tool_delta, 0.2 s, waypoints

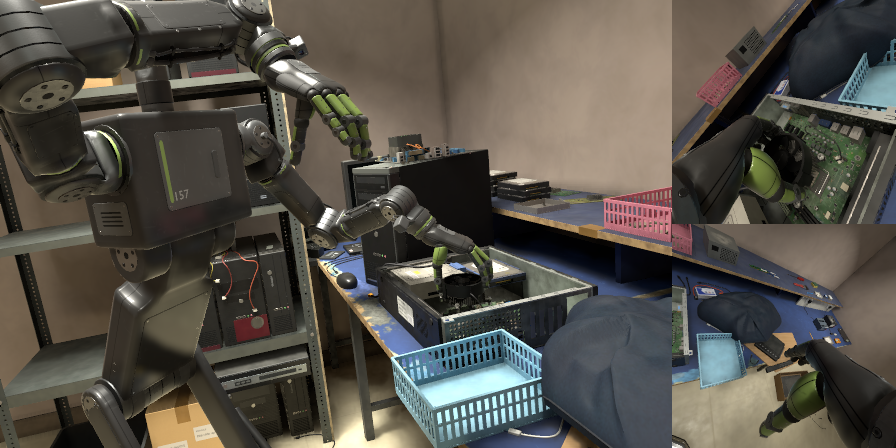R -15 29 666, 0 100 0, 85 0 -53, 96, tips 15 -12 123, 21 106 124, 4 106 125, -13 107 122, -28 104 102. L 230 353 963, 10 99 -3, -95 10 30, 81, tips 16 0 125, 21 -95 126, 4 -96 125, -13 -95 122, -27 -91 109. Camera 469, -2 19 98, 99 13 0

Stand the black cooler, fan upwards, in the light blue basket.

R500500500500500500500 L509491407500500500486t501462497i499520501m501513500r500505500l500498499
